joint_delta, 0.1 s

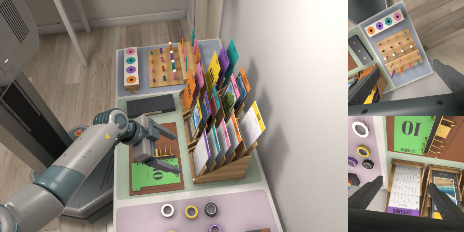R joints 78 45 -102 119 36 -62 74, 641 -161 141, 57 18 -80, -29 96 0, 110. L joints 116 68 -95 111 -74 104 -136, 503 420 420, 0 0 -100, 0 100 0, 128. Torso joints 777. Camera 745 -536 909, -14 55 -82, 98 18 -5

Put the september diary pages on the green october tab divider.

R463531531563341485563500
